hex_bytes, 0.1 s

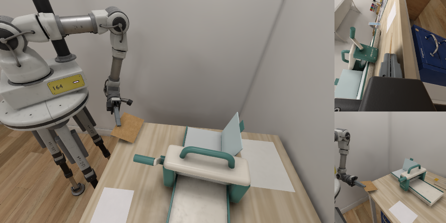R -225 513 511, 32 18 -93, -33 94 6, 0. Camera 550, -1 65 76, 100 1 0

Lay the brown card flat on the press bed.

8097DB7F8800800800FFF
